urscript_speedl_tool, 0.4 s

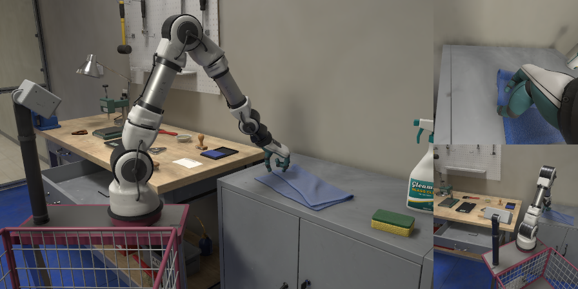R 210 488 1345, -3 97 26, 100 4 -1, 23, tips 15 21 124, 15 73 125, 6 44 74, -10 40 66. Camera 684, -1 28 96, 100 3 0

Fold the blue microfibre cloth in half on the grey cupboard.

speedl(in_tool([-0.002, 0.001, 0.003, 0.00, 0.00, 0.00]), a=5)
rq_move(195)
set_thumb([0.000, 0.000, 0.000])
set_index([0.000, 0.000, 0.000])
set_middle([0.000, 0.000, 0.000])
set_ring([0.000, 0.000, 0.000])
